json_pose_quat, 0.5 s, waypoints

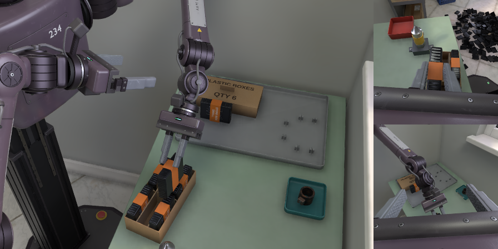R 327 65 478, 29 86 -42, 96 -26 13, 110. L 385 104 187, 20 -77 -60, -98 -17 -10, 27. Base. Camera 832 -454 1052, -40 57 -72, 82 58 0
{"right": {"position": [0.327, 0.065, 0.478], "rotation": [0.282, -0.647, -0.541, -0.458], "gripper": 0.110}, "left": {"position": [0.385, 0.104, 0.187], "rotation": [0.250, 0.671, -0.592, 0.370], "gripper": 0.027}, "base": [0.000, 0.000, 0.000]}

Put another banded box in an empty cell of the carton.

{"right": {"position": [0.327, 0.064, 0.478], "rotation": [0.282, -0.647, -0.541, -0.457]}, "left": {"position": [0.369, 0.034, 0.180], "rotation": [0.246, 0.672, -0.594, 0.368], "gripper": 0.023}}
